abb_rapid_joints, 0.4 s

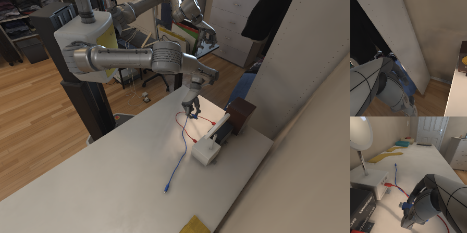R joints 100 32 -118 75 -81 97 20, 620 -218 76, 34 -36 -87, -71 -70 1, 3, tips 18 38 122, 19 66 123, 7 49 68, -11 47 60. L joints 96 62 -79 122 67 -79 102, 650 125 296, 4 -17 -98, -97 -24 0, 16, tips 16 -28 122, 18 -73 123, 7 -47 80, -11 -44 71. Torso joints 641. Base. Camera 544 -833 763, -3 66 -75, 99 10 4
T_ROB_R: MoveAbsJ [100.1,31.7,-118.1,75.3,-81.4,97.2,20.5], vmax, fine, tool0;
T_ROB_R: g_MoveTo 3.3;
T_ROB_R: Set_thumb [17.6,37.6,121.9];
T_ROB_R: Set_index [18.9,65.6,123.1];
T_ROB_R: Set_middle [6.7,48.6,67.6];
T_ROB_R: Set_ring [-10.7,46.9,60.3];
T_ROB_L: MoveAbsJ [96.3,62.4,-78.8,122.2,67.1,-78.6,102.0], vmax, fine, tool0;
T_ROB_L: g_MoveTo 15.7;
T_ROB_L: Set_thumb [16.1,-28.3,121.6];
T_ROB_L: Set_index [17.6,-73.1,123.1];
T_ROB_L: Set_middle [7.2,-47.4,80.2];
T_ROB_L: Set_ring [-10.7,-43.9,71.2];
Set_torso [641.1];
Set_base [0.0,0.0,0.0];

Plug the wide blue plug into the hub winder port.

T_ROB_R: MoveAbsJ [99.9,32.5,-119.2,74.4,-86.6,93.6,14.0], vmax, fine, tool0;
T_ROB_R: g_MoveTo 0.0;
T_ROB_R: Set_thumb [21.5,69.1,105.5];
T_ROB_R: Set_index [24.8,36.2,103.8];
T_ROB_R: Set_middle [6.7,48.0,67.9];
T_ROB_R: Set_ring [-10.7,46.2,60.6];
T_ROB_L: MoveAbsJ [96.3,62.5,-78.7,122.2,67.1,-78.5,102.0], vmax, fine, tool0;
T_ROB_L: g_MoveTo 15.2;
T_ROB_L: Set_thumb [15.6,-28.5,121.6];
T_ROB_L: Set_index [17.5,-73.0,123.0];
T_ROB_L: Set_middle [7.1,-47.5,80.4];
T_ROB_L: Set_ring [-10.8,-44.2,70.4];
Set_base [0.2,-0.1,0.0];
